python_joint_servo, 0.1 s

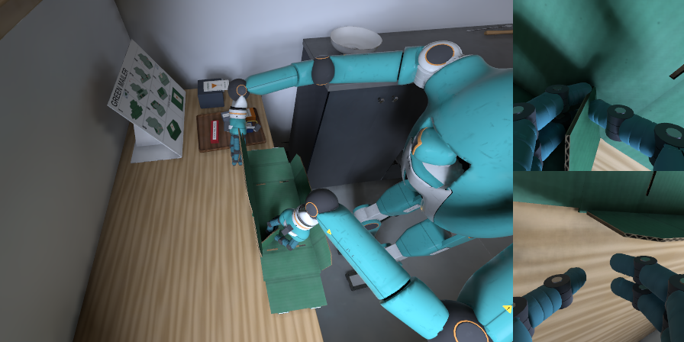R joints 82 49 -49 51 104 -72 -92, 670 -200 852, 15 57 -81, -25 81 52, 20, tips 0 -19 145, 12 18 147, -12 18 147. L joints 80 45 -59 97 56 -80 6, 576 91 819, 35 -9 -93, -46 85 -25, 0, tips 0 -1 137, 12 -13 146, -12 -12 146. Torso joints 430. Base. Camera 671 352 1508, -8 -60 -80, -99 14 0
right.servo_j([1.427, 0.849, -0.855, 0.885, 1.811, -1.256, -1.601])
right.gripper.move(0.020)
right.move_thumb(0.000, -0.019, 0.145)
right.move_index(0.012, 0.018, 0.147)
right.move_middle(-0.012, 0.018, 0.147)
left.servo_j([1.395, 0.780, -1.030, 1.684, 0.971, -1.391, 0.112])
left.gripper.move(0.000)
left.move_thumb(0.000, -0.001, 0.137)
left.move_index(0.012, -0.013, 0.146)
left.move_middle(-0.012, -0.012, 0.146)
torso.move(0.430)
base.move(0.000, 0.000, 0.000)

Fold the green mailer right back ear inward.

right.servo_j([1.380, 0.959, -0.901, 1.181, 1.714, -1.180, -1.392])
right.move_thumb(0.000, -0.019, 0.146)
left.servo_j([1.398, 0.768, -1.043, 1.650, 0.984, -1.399, 0.093])
left.move_thumb(0.000, -0.008, 0.135)
left.move_index(0.012, 0.007, 0.138)
left.move_middle(-0.012, 0.007, 0.138)
torso.move(0.429)
